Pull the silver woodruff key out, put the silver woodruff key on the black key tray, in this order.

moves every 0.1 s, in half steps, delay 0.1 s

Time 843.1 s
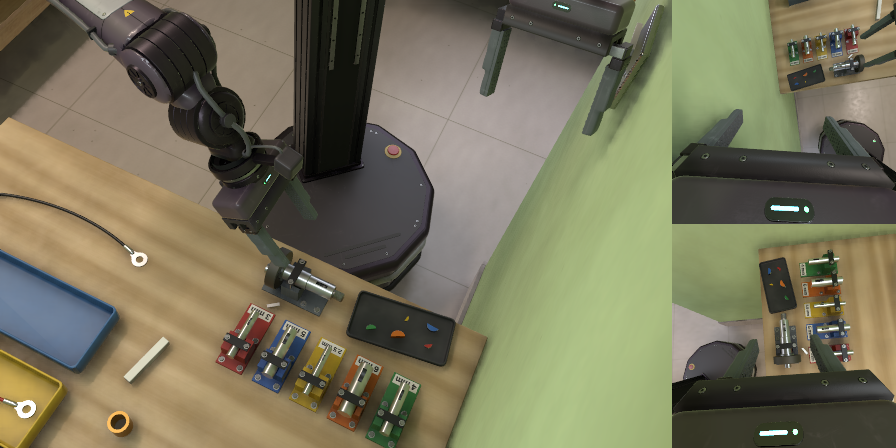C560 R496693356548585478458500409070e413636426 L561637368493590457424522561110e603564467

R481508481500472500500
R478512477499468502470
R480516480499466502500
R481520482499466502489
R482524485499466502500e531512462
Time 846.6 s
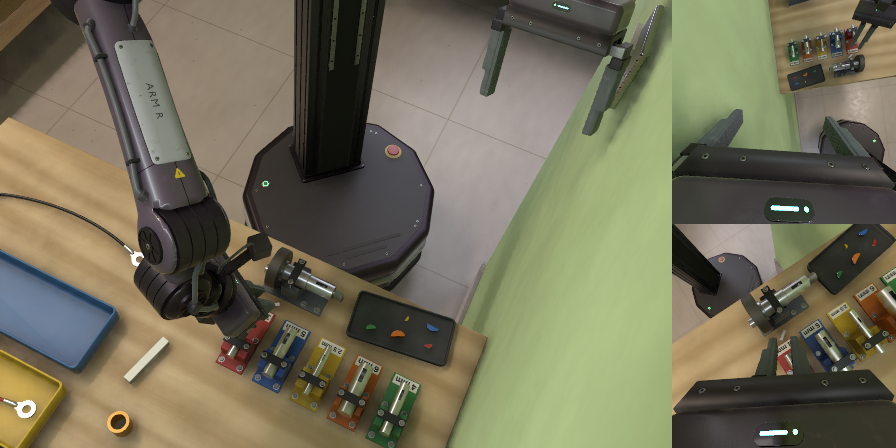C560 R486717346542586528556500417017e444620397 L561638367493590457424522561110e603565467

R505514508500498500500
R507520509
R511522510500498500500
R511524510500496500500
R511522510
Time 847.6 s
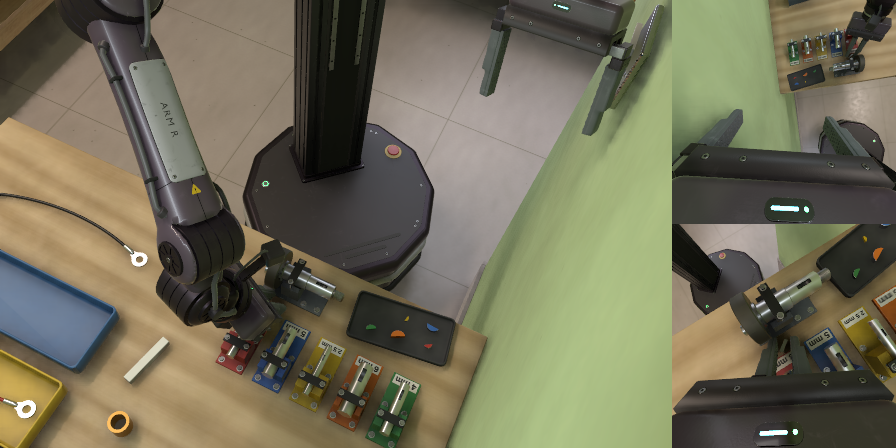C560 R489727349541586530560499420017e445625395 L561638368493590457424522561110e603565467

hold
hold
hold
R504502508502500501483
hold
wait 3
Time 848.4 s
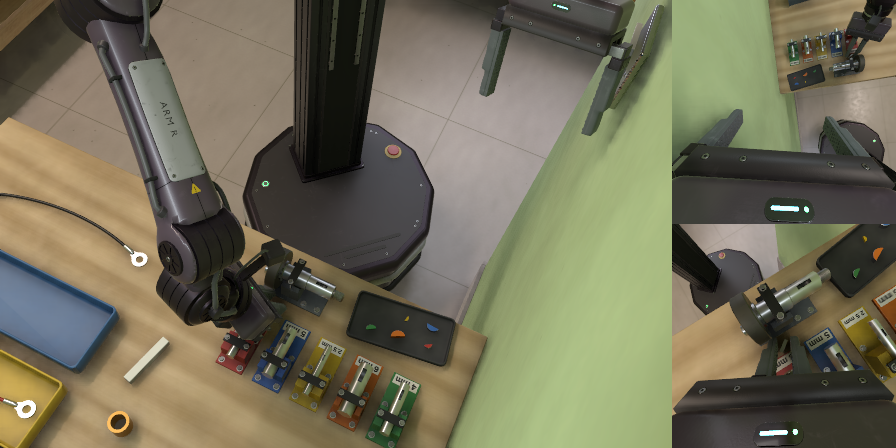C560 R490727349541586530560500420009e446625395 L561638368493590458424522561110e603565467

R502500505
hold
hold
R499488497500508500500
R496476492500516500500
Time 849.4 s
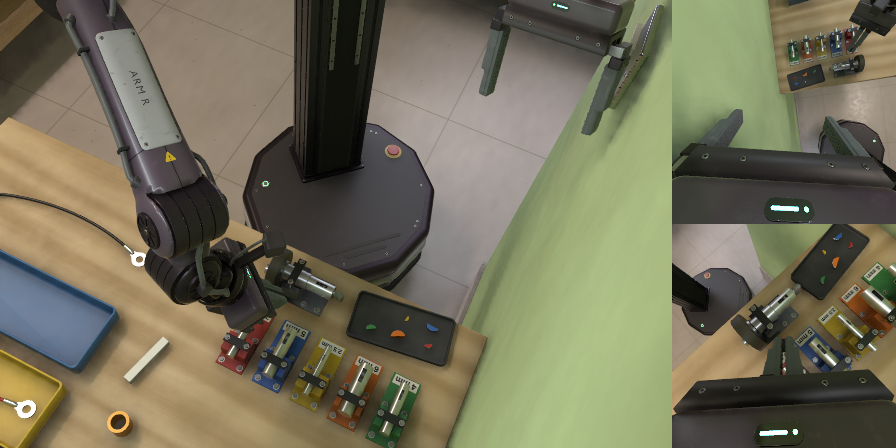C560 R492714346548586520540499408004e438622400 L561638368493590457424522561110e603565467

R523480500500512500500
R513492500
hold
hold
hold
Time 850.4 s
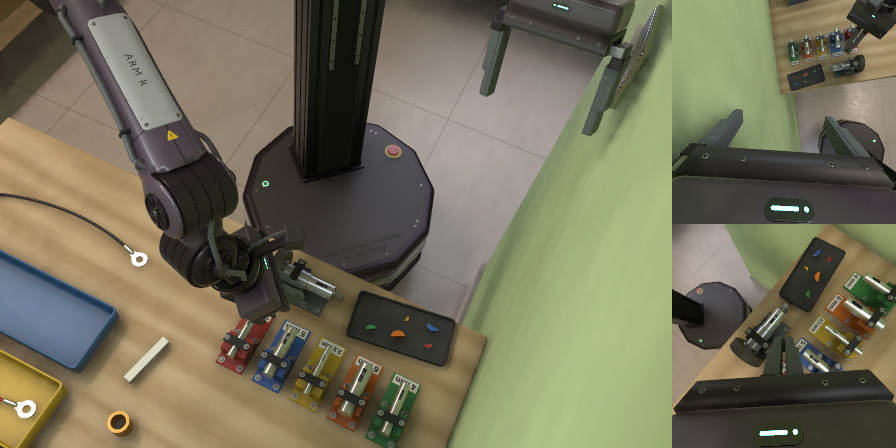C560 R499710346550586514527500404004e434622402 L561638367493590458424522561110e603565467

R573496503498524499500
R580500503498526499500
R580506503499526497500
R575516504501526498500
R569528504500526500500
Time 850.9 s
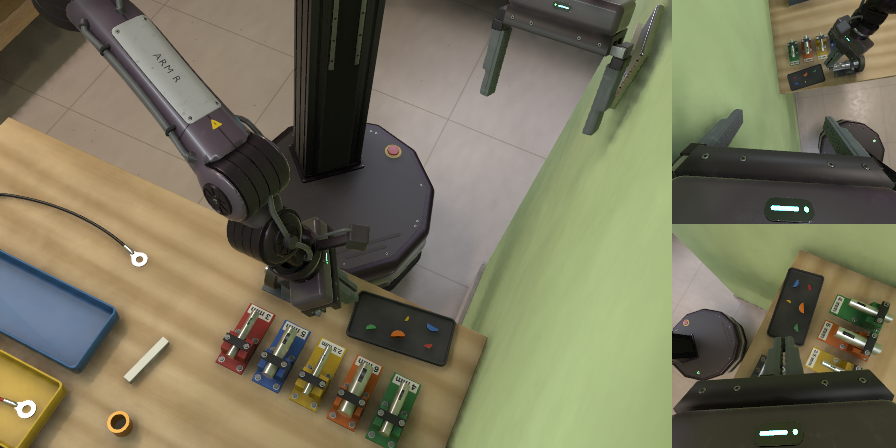C560 R518711346552585502505500400004e436625401 L561638368493590457424522561110e603565467

R556540503498526499500
R540546502499526497500
R523544502499526497500
R509538503498524499500
R501526503498520499500
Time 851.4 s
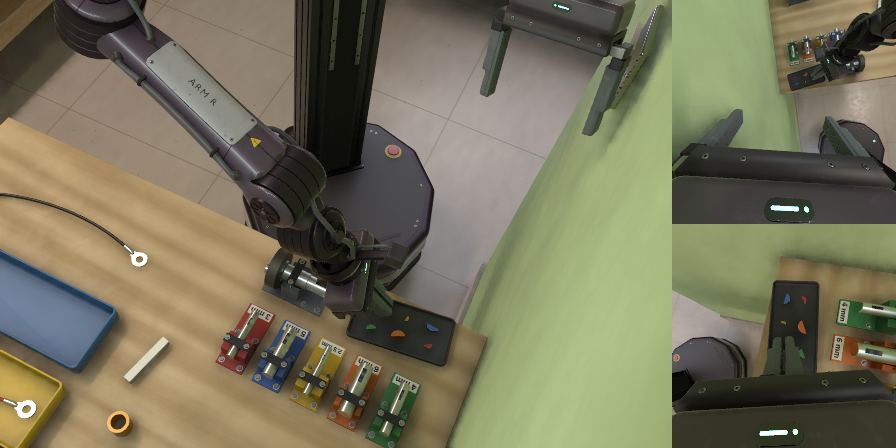C560 R530724346552585488478500403004e441633398 L561638367493590458424522561110e603565467

R500514500500512500500
hold
R501500503
hold
hold
R501500504500502500510
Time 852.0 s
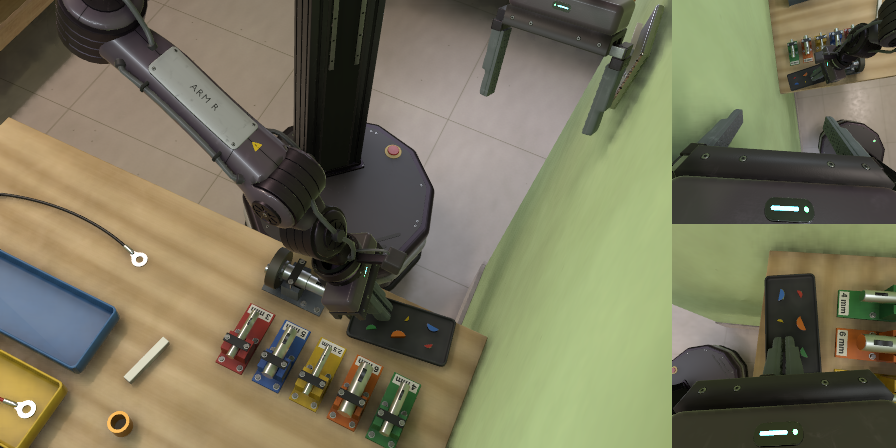C560 R530726345551585485473500404004e440634398 L561638368493590457424522561110e603565467

hold
hold
hold
hold
hold
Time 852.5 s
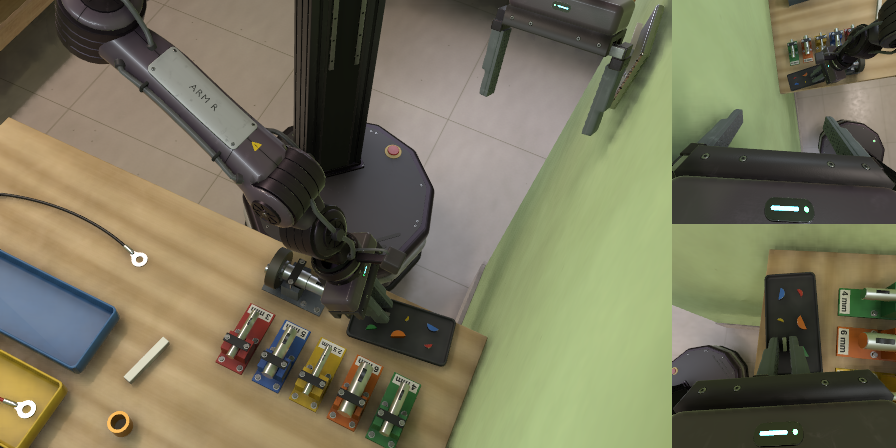C560 R530726346551585485472500404014e440635398 L561638367493590458424522561110e603565467

R502494501
R500484500
R499472502500500500536
R496456505e494478500
R489440507
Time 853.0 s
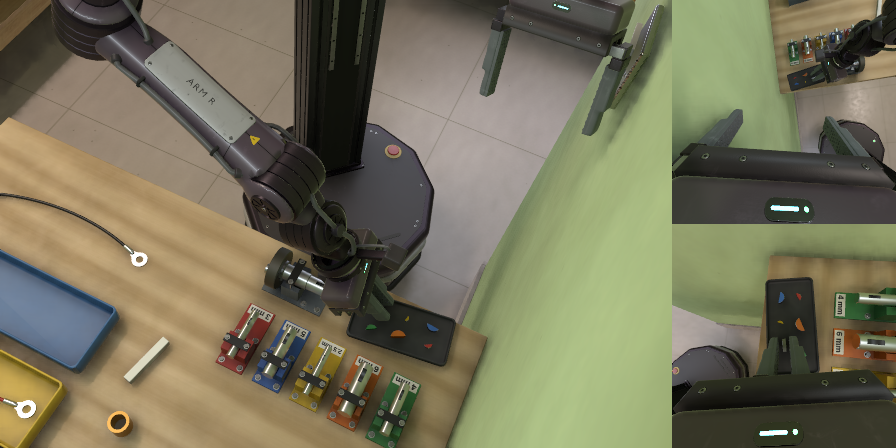C560 R529721345551585485472500404017e439632399 L561638367493590458424522561110e603565467

R483428507
R480422510
R478426509
R478434509
R485452507
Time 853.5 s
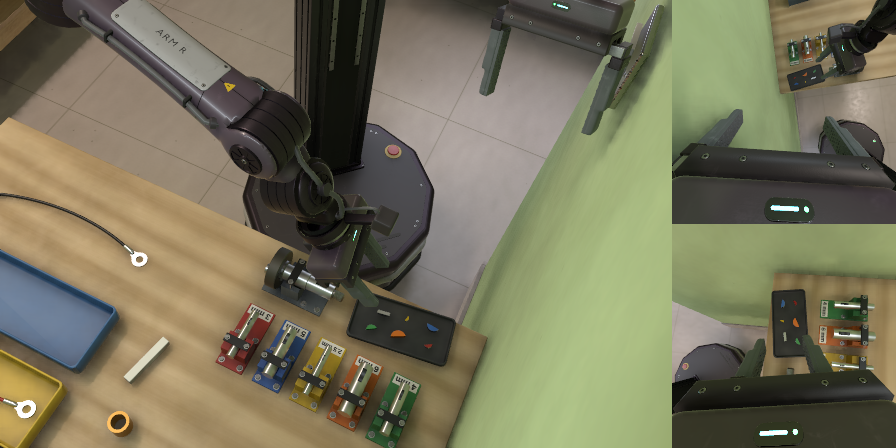C560 R523701347551585485472500404050e431625404 L561638368493590457424522561110e603565467

R492472505
R499486504
hold
hold
hold
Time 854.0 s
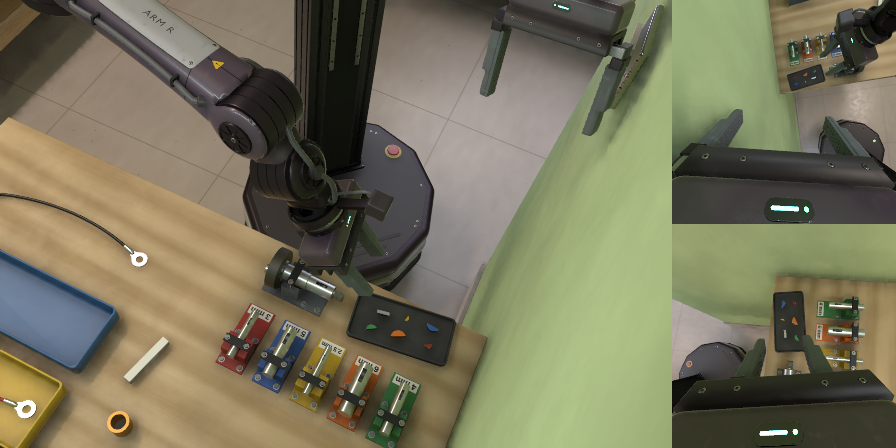C560 R522697348551585485472500404050e430624405 L561638367493590458424522561110e603565467

hold
hold
hold
hold
hold
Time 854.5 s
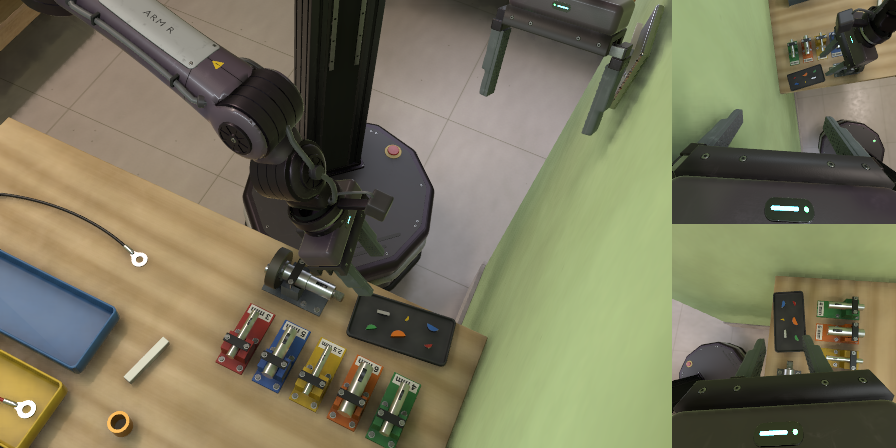C560 R522697348551585485472500404050e430624405 L561638368493590457424522561110e603565467

done
